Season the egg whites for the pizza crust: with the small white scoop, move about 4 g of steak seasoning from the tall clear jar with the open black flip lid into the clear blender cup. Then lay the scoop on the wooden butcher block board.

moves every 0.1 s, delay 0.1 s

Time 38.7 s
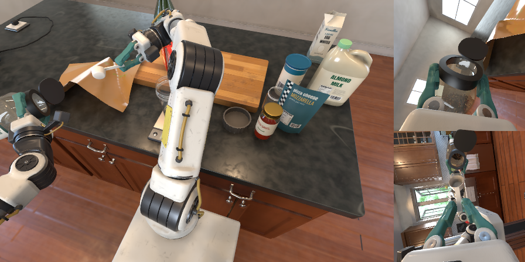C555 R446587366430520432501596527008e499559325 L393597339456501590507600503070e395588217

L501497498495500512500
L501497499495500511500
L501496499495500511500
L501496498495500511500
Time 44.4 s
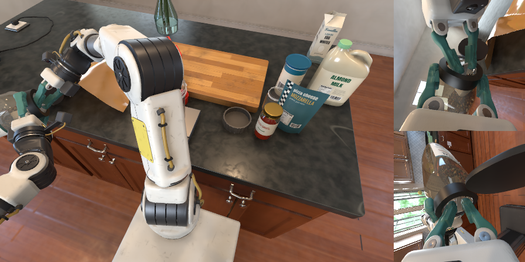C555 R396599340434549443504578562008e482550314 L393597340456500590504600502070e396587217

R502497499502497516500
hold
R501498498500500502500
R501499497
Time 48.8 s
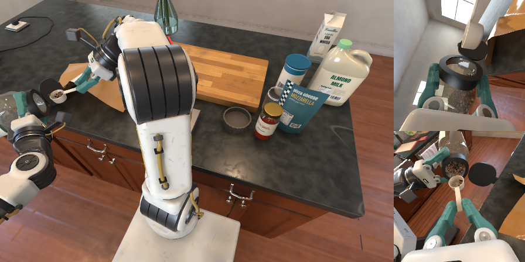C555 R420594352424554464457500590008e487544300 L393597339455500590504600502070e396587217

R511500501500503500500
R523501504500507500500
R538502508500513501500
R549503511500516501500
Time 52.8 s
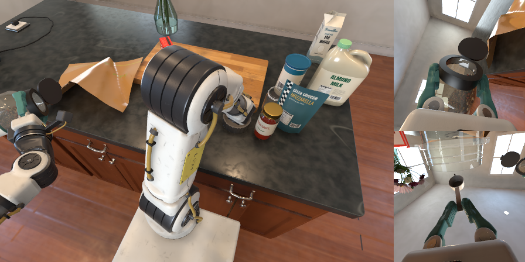C555 R487597370419490558441519421008e496544297 L392597339453500589502600502070e396586218

R500494498522486488500
R498492497529481485500
R489489494534476485500
R478485491537471486500
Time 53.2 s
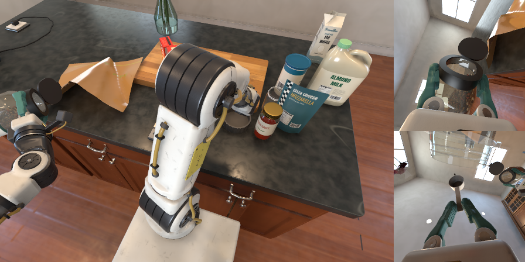C555 R486596369409490540460548422008e500546302 L392597339453500589502600502070e396586218

R469484490537468489500
R464486491536466492500
R457489493532465497500e500509522
R450492496529463502500e505514526
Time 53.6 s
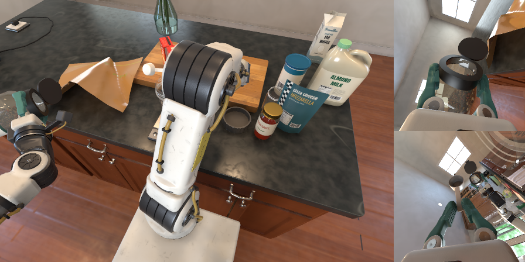C555 R475590366400497494500586449008e500549309 L392597339453500588502600502070e396586218

R446495497524464506500e510520531
R445497497520465507500e510527536
R447500493512472506500e507527534
R450503489504478504500e502526531
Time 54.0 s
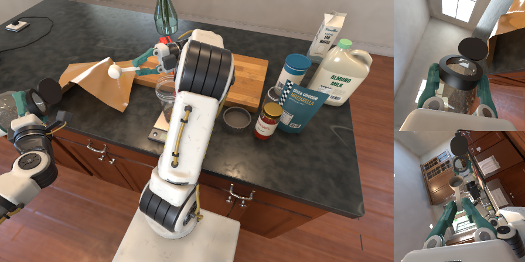C555 R454588365417503444512598487008e502556320 L392597339453500588502600502070e396586218

R453506484496486502500e495519523
R456509481491491500500e489513517
R458511478487494498500e486510513
R460511478486496497500e486509512
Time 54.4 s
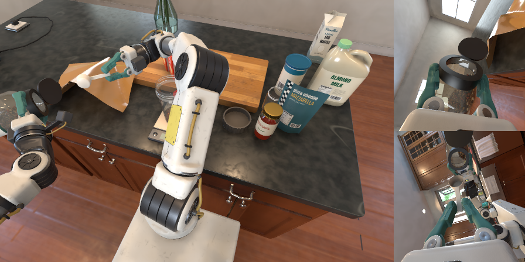C555 R436590361432500427510599490008e501565331 L392597339453500588502600502070e396586218

R467510481487497497500
R476507487490499498500
R488504492494500498500
hold
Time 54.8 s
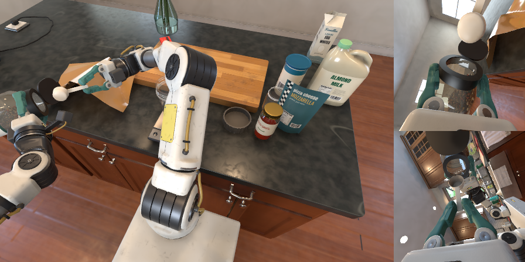C555 R421595353437488423514595473008e496568335 L392597339453500588502600502070e397586218

R501499498
hold
hold
hold
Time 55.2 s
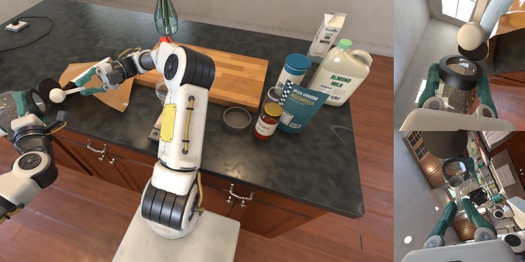C555 R419595353437487424515595471008e495568335 L392597339453500589502600502070e396586218

R492499494498500499500
R482499489496500499500
R474500484494500498500
R471500482492501497500
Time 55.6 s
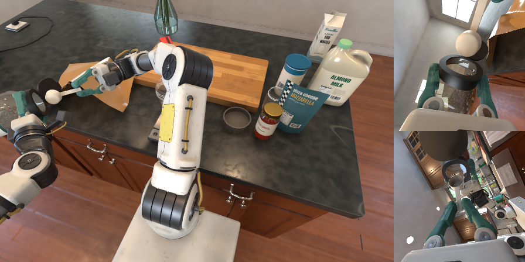C555 R416596351437485424516594468008e494568335 L392597339453500588502600502070e396586218

R472499482492501496500
R474499482492500496500
R479499482491497493500
R484498482490495491500
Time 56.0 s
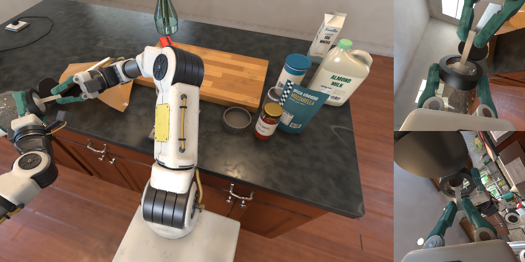C555 R406596345436481426520589460008e489568336 L392597339453500588502600502070e397586218

R489498485495495489500
R493498487502496489500
R496500492513497489500e495488489
R498501496522499491500e496484486
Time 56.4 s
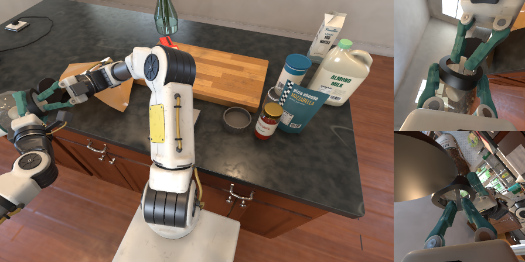C555 R399596339438484423536582454008e485566335 L393597339453500588502600502070e397586218

R498501499526502498500
R497501499526503506500
R497501499526502511500
R497501500526499512500
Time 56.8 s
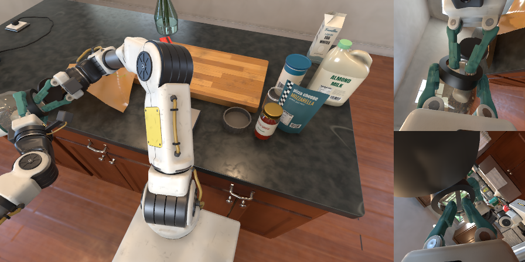C555 R397597339437511423538591481008e484560329 L393597339453500589502600502070e397586218

R498501501525496511500
R498501502525494510500
R498501502527494510500
R499500500527495510500
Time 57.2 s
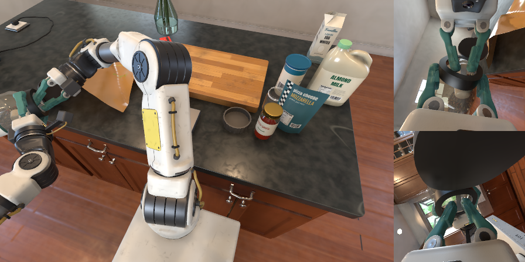C555 R396598340437527427523596516008e484557326 L393597339453500589502600502070e397586218

R500500499527496511500e503492488
R500500499527497511500
R501500499526497511500
R501499499523498512500
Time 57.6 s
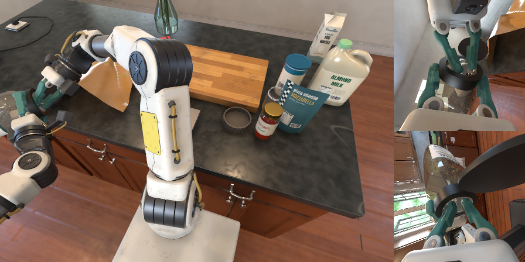C555 R395598340436544437506585552008e484554321 L393596339454500589502600502070e397586218

R502498498509498514500
R502496497494497515500
R503496498478498508500
R503496498468499500500e504522531
